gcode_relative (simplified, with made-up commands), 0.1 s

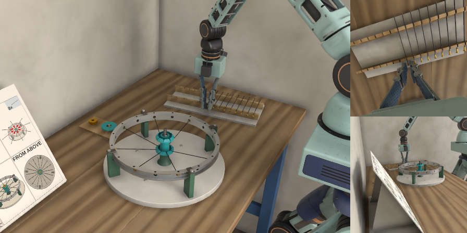R 515 -204 43, 0 0 -100, -99 -15 0, 12. Base. Camera -19 967 752, 42 -75 -51, -86 -51 3

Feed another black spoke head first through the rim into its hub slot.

G91 G1 X0.0 Y0.0 Z0.0 A0.0 B0.0 C0.0 S0.0
